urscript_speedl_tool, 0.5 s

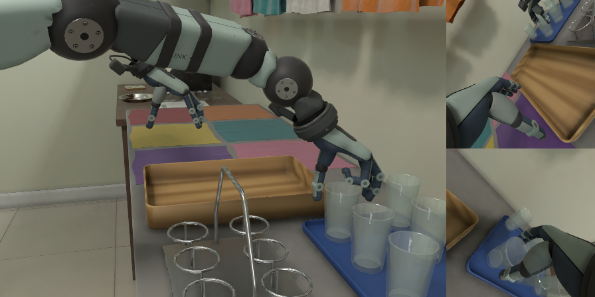R 186 259 608, 1 100 -1, 100 -1 6, 66, tips 13 -1 105, 20 78 106, 5 78 105, -8 34 56. L -100 205 840, 0 100 0, -100 0 -6, 81, tips 13 10 103, 18 -89 104, 3 -89 105, -11 -90 102. Base. Camera 342, 0 29 96, 100 0 0

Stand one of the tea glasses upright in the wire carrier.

speedl(in_tool([0.000, 0.000, 0.000, 0.00, 0.00, 0.00]), a=5) # right
rq_move(85) # right
set_thumb([0.000, 0.007, 0.000]) # right
set_index([0.000, -0.013, 0.000]) # right
set_middle([0.000, -0.015, 0.000]) # right
set_ring([0.000, 0.000, 0.000]) # right
speedl(in_tool([0.000, 0.000, 0.000, 0.00, 0.00, 0.00]), a=5) # left
rq_move(0) # left
set_thumb([0.000, 0.000, 0.000]) # left
set_index([0.000, 0.000, 0.000]) # left
set_middle([0.000, 0.000, 0.000]) # left
set_ring([0.000, 0.000, 0.000]) # left
set_base([0.000, 0.000, 0.000])
